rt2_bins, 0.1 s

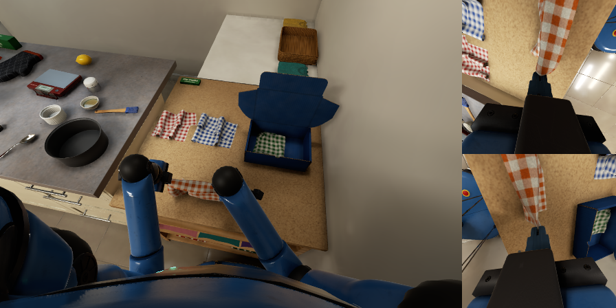R 396 44 165, 33 0 -94, 94 -2 33, 2. L 403 278 167, 33 -1 -94, -94 2 -33, 2. Base. Head 7 56. Camera 100 9 831, 55 7 -83, 12 -99 0

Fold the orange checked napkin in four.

0 128 132 128 128 127 129 244 127 132 128 127 127 129 249 128 128 128 128 128
